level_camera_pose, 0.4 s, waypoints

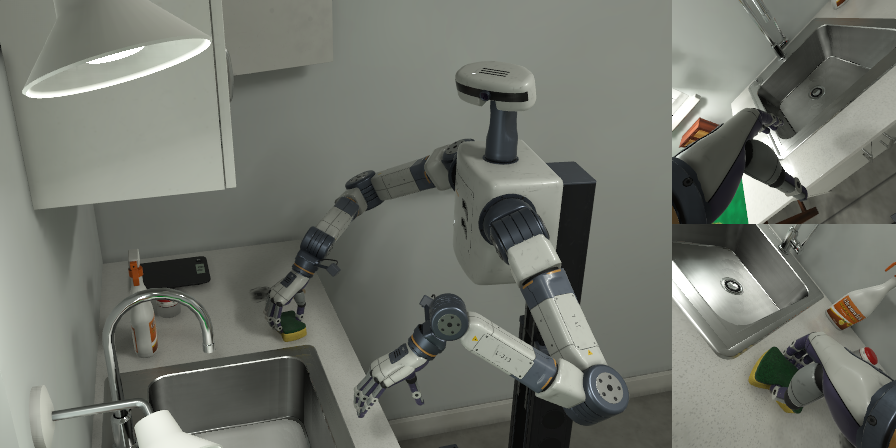R -140 1051 1683, 0 100 0, -83 0 -56, 34, tips 17 24 124, 21 73 125, 4 74 125, -12 74 122, -28 73 109. L 88 939 1214, 0 100 0, 100 0 9, 96, tips 15 12 123, 21 -106 124, 4 -106 125, -13 -107 122, -28 -104 102. Base. Camera 1077, -1 42 91, 100 2 0
R465763671500600500417500444034t500500500i500500500m500500500r500500500l500500500 L522735554500600500600500509096t500500500i500500500m500500500r500500500l500500500 B500500500

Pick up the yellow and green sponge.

R465758673500600500417500445023t499502500i500497500m500497500r500494500l500496500
